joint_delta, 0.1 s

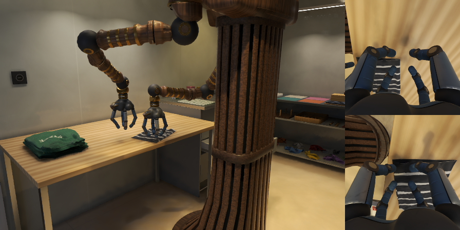R joints 22 39 -92 104 39 -100 108, 467 92 849, 0 0 -100, 87 -49 0, 56, tips 0 -38 178, 38 0 179, 0 38 179, -38 0 179. L joints 43 87 -123 104 78 -59 -53, 620 222 898, 0 0 -100, 46 89 0, 58, tips 0 39 179, 38 0 179, 0 -39 179, -39 0 179. Torso joints 469. Base. Camera -679 1101 1319, 68 -70 -22, -71 -70 0

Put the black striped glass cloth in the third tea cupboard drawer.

R501497498491496508495501t500500500i499500500m500500500r501500500 L500500500500500500500501t500500500i500500500m500500499r500500500 B500500500
